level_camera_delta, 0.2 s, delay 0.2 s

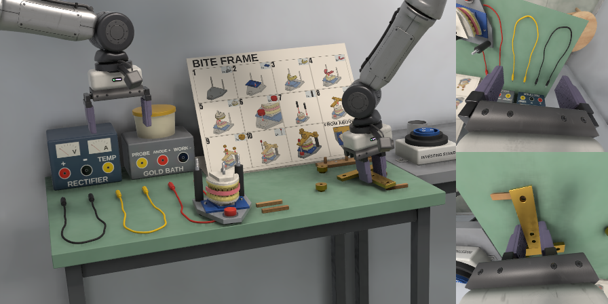R 287 467 1468, 13 99 3, -93 13 -35, 26. L -226 284 1312, 0 100 0, -95 0 -30, 94. Base. Camera 1337, -2 26 96, 100 6 0

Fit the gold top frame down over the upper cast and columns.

R497479498500500500488 B500500500
